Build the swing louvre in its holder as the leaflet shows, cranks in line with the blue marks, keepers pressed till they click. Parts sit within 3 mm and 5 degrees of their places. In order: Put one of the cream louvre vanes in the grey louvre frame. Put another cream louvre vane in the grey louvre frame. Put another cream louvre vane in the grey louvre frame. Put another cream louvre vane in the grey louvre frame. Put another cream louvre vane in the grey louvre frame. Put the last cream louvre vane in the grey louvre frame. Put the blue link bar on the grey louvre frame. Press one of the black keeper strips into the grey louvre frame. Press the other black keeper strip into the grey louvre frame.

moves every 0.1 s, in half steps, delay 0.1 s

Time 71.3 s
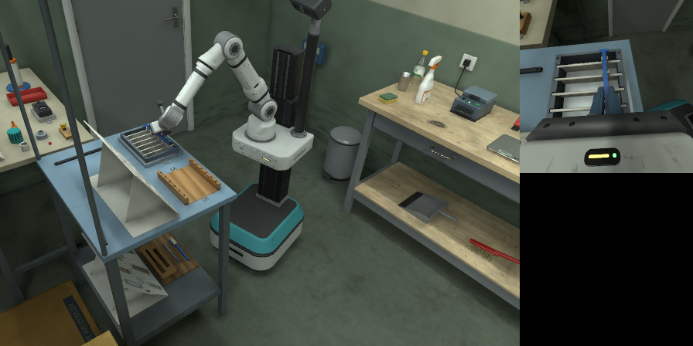C537 R399751648454571554577500564007e479646657

R497506503
R500510500
R500512500
R501516502
R498500501
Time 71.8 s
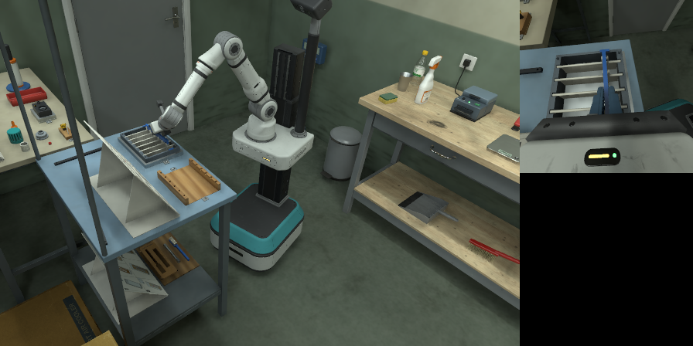C537 R398751648454571554576501564007e479646657

hold
hold
hold
hold
hold
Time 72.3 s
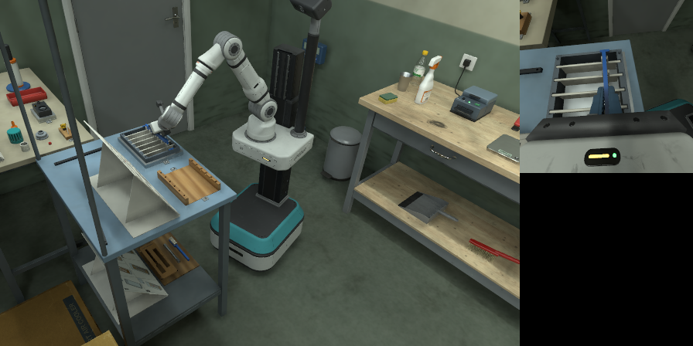C537 R398751648454571554577500564007e479646657

hold
R501498502
R501496502
R501494502
hold
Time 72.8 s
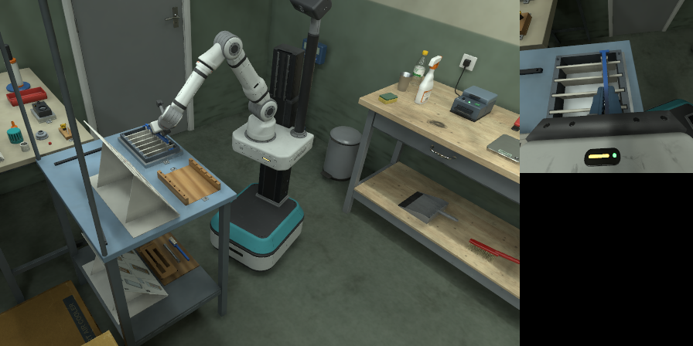C537 R398751648454571554576500564007e479646657

hold
R500504500500498500500
R500508500
R501512502
R500512500
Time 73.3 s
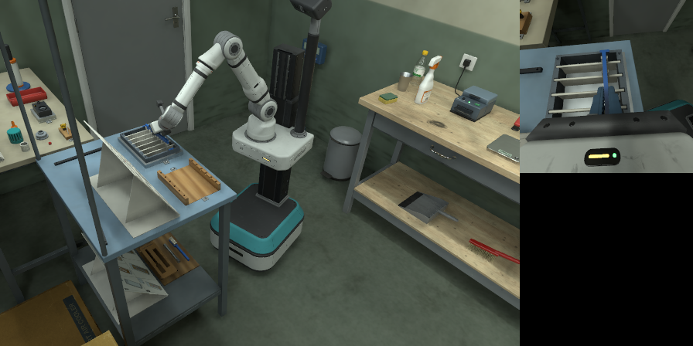C537 R398751649454571554576500565007e479646657

R502514499
R500500500500500500500
hold
hold
hold
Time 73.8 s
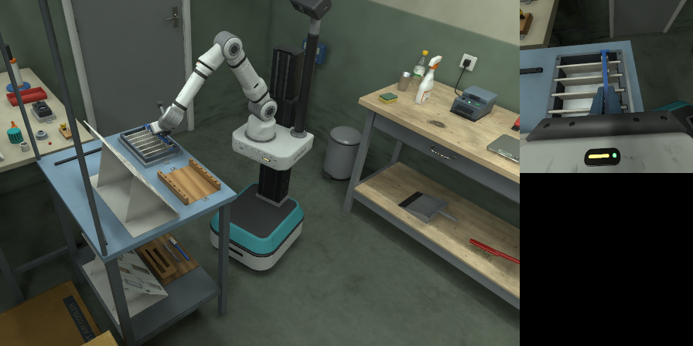C537 R398752649453570554576500565007e479646657

hold
hold
R500500500499500498500
R500498500
R500496500
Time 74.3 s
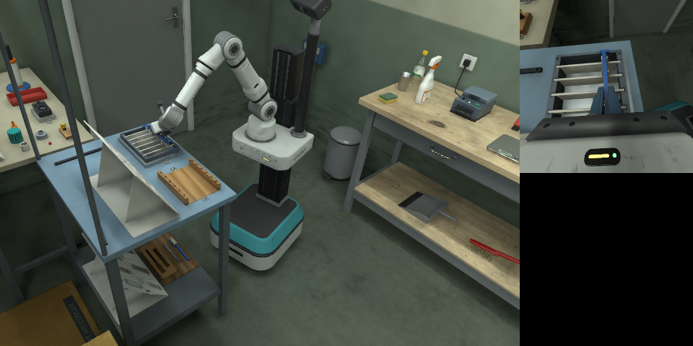C537 R398751649454570554576500565007e479646657

R502494499
R505496496500502500500
R505502496
R501506497
R500508500
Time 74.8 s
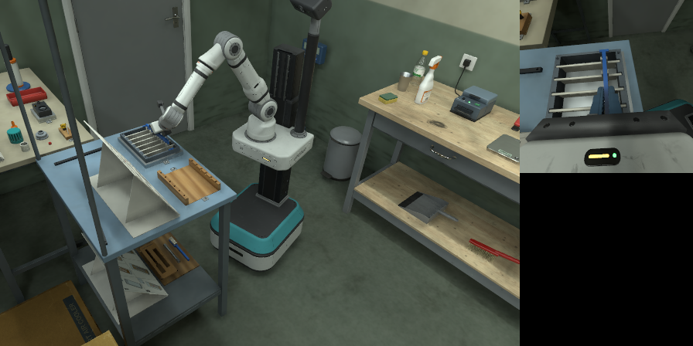C537 R399751648454570554576500564007e479646657

R500508500
R500512500
R500514500
R500512500
R502512499
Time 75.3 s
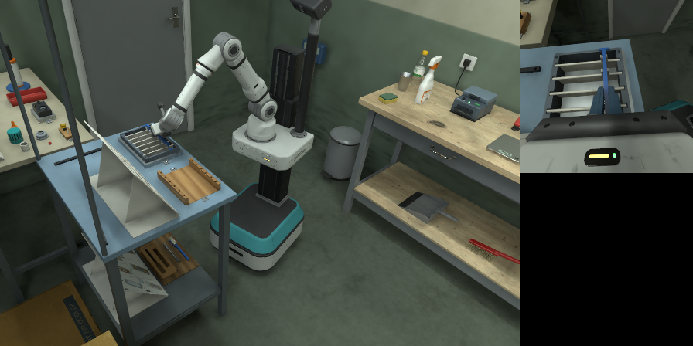C537 R399753648454570555576500564007e478647656

R500514500
R498500501499500498500
hold
hold
hold
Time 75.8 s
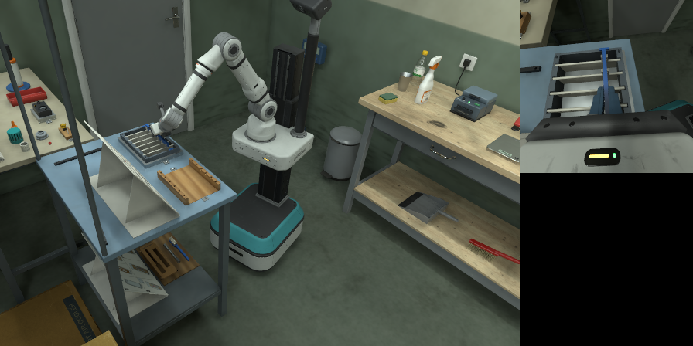C537 R398753648454570555576500564007e478647656

hold
hold
R502502499
hold
hold
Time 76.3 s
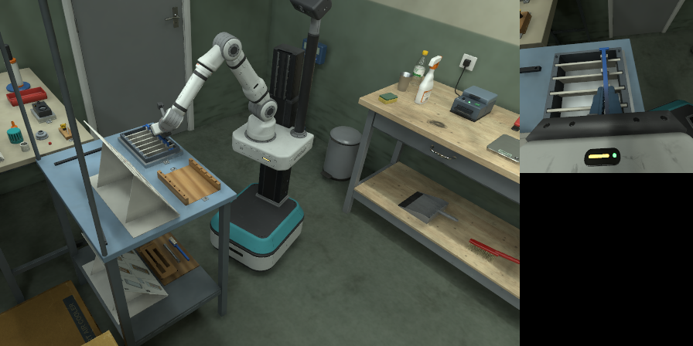C537 R399753648454570555576500565007e478647656

hold
hold
R500502500497500499510
hold
hold
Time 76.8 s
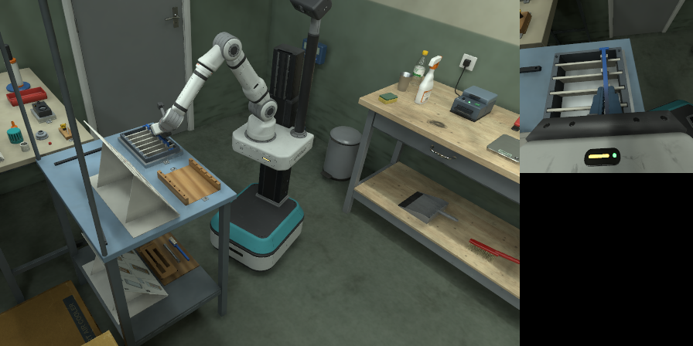C537 R399753648454570554576500565008e478647656

R500500500499500498500
hold
hold
hold
R501478502
R496460501498498501511
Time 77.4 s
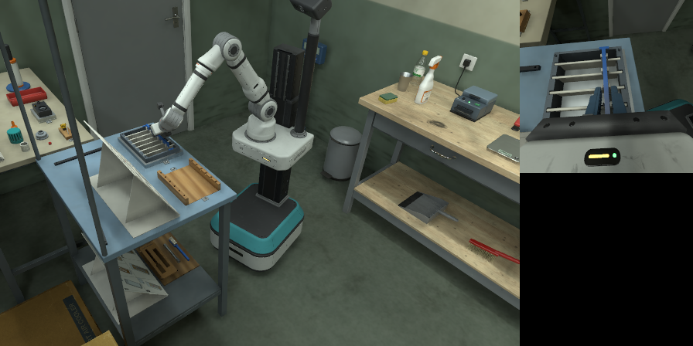C537 R399753648454570554576500565017e478647656

R478456497496488508500
R455466493495476515500
R432478488494460519500
R420488484494448519500
R421494482495440515500
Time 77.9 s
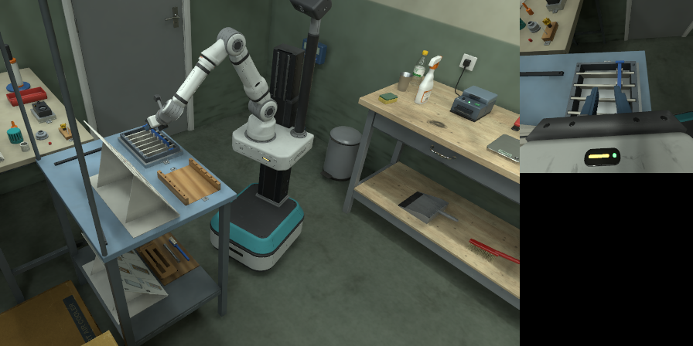C537 R390744646439567542564509577028e482643661

R427496480495436508500
R431496480496432501500
R431498480500430494500
R431498480505430490500
R433498484509430490500
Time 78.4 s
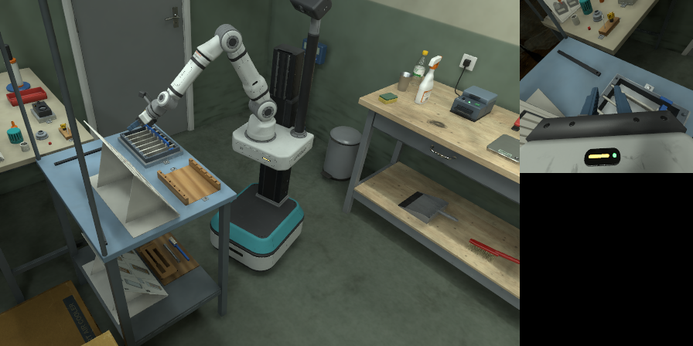C537 R369743641424565498510514598028e477643670

R435498485511432494500
R433496486510434498500
R431494485509440501500
R432496488510446503500
R444498493510460503500
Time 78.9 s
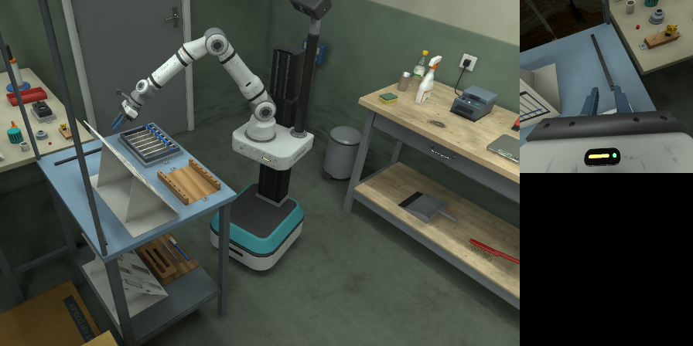C537 R352742636440570462452505587028e463651676

R461500497507476502500
R478500497503490503500
hold
hold
R500498500500500500500
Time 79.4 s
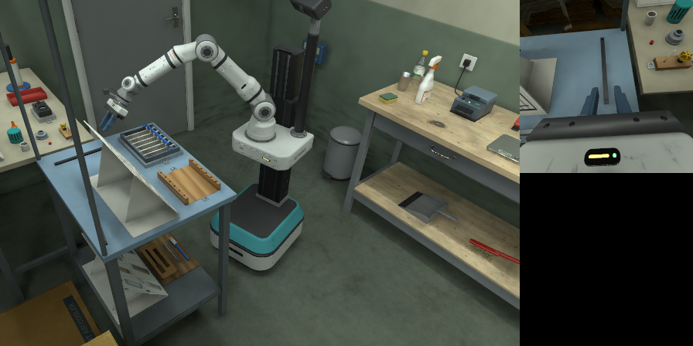C537 R342742635447571454435500576028e454658677

hold
hold
R490506491
R480516480
R464532464
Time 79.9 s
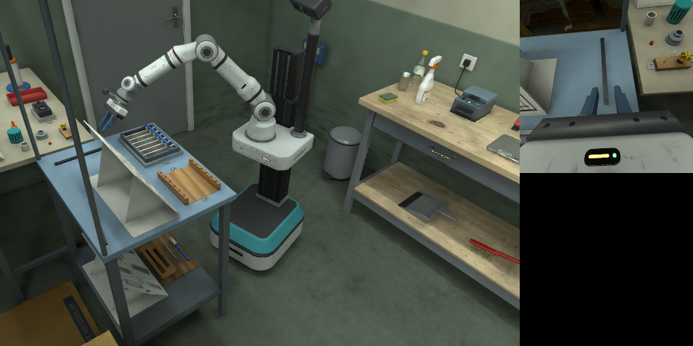C537 R341742634447571454435500576028e454659676

R450542454498500501500
R440548447
R439550443
R447544449
R458538460
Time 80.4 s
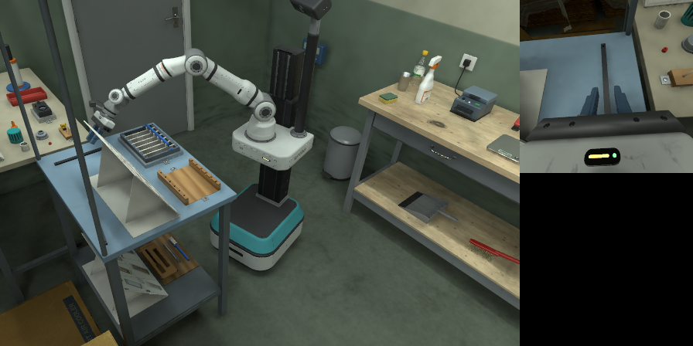C537 R328753622447571454434500576028e441674669

R472528476499500503500
R485522488
R494512496
hold
hold
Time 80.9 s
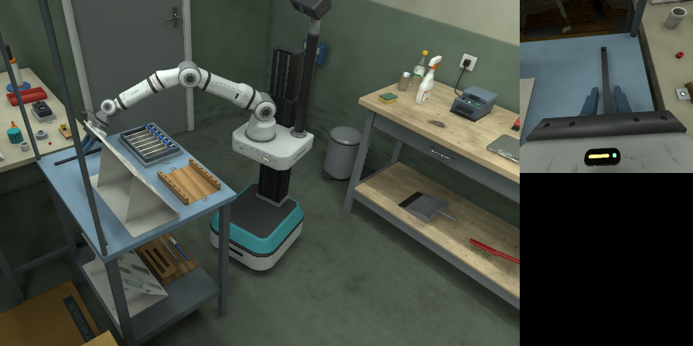C537 R322761616447571454434500576028e436685665

R501498502
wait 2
R499508498
R497516497
R497516497
R497508499
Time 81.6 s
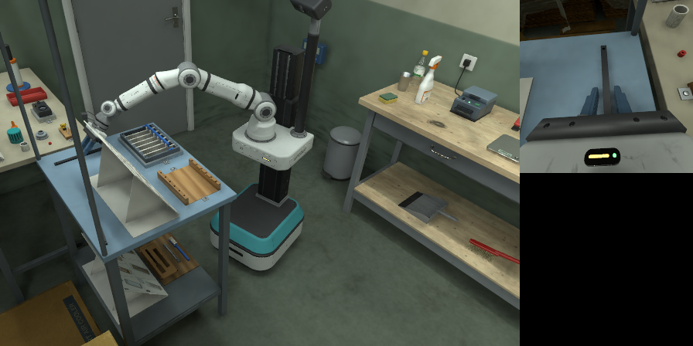C537 R321763615447571454434500576028e435686665

R499502498
hold
hold
R501500502500500500472
hold
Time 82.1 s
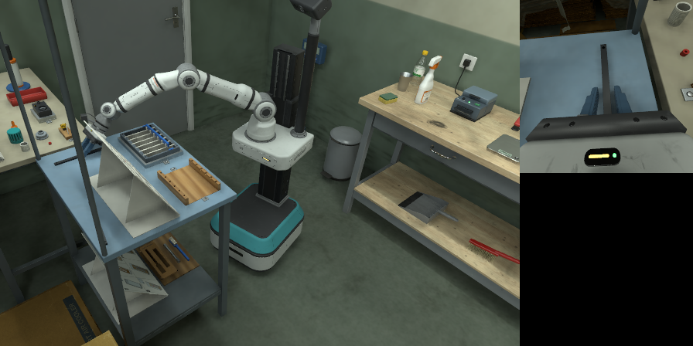C537 R321764615446571454434500576028e435687665

hold
hold
hold
hold
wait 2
R500478500
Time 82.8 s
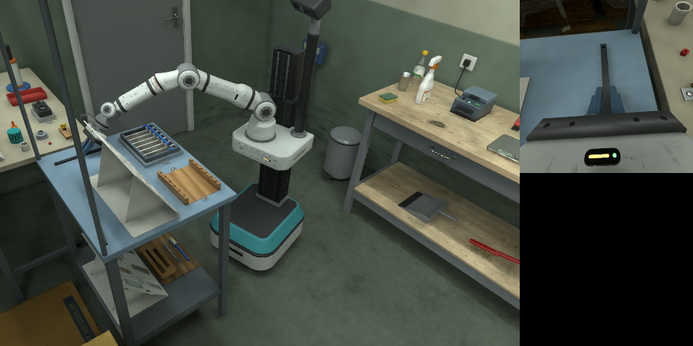C537 R321764615447571454434500576013e435687665

R502454499
R507428502498502501500
R515420507496506499500
R540436515490512497500
R565462526485520495500
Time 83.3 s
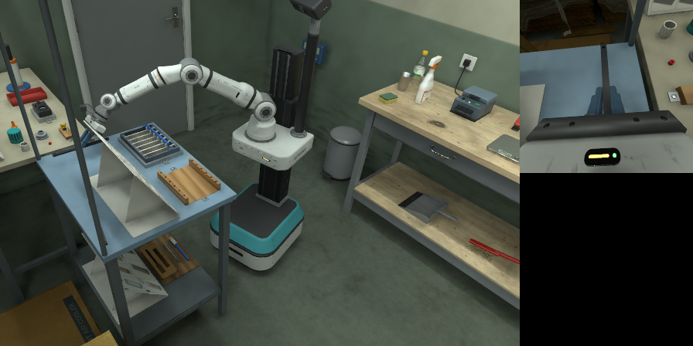C537 R322751615445570453436501577013e439679666

R582480534485534493500
R591492540487544492500
R601496544487556494500
R610498552488566496500
R613496555485570501500
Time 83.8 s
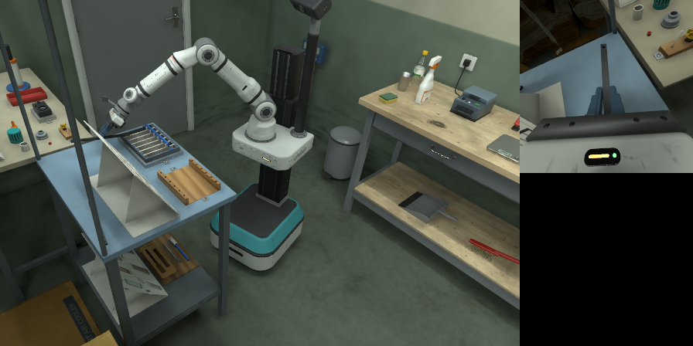C537 R344745625435567465466516593013e457657669

R610496552486568509500
R604496552491566512500
R601496551498564507500
R599498551506562500500
R599498549510560492500
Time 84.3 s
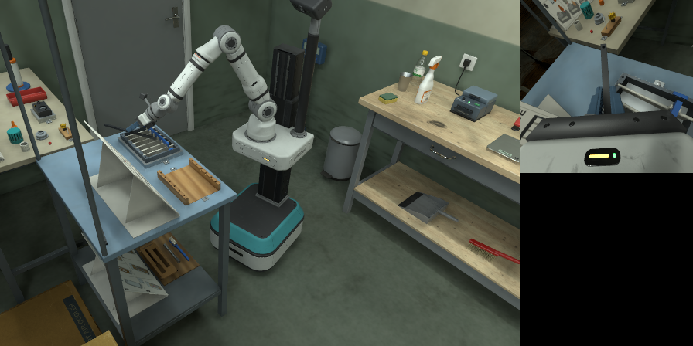C537 R373743640421561504524526594013e479643667

R608500550513558483500
R616500552513556478500
R605506543511546477500
R586514533509534478500
R554524521507520483500
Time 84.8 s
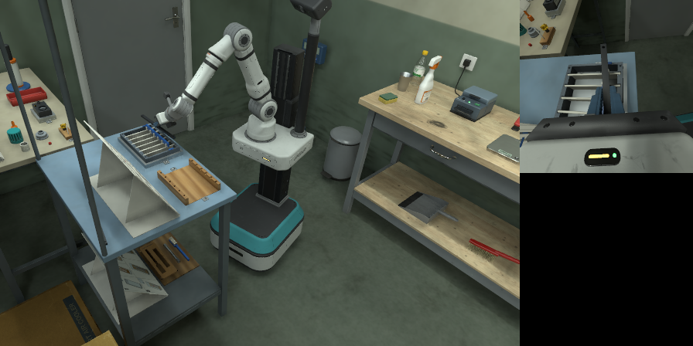C537 R402743654443568546569510571013e489639665

R524530508504510488500
R505524502
hold
R500500500500500500500
hold
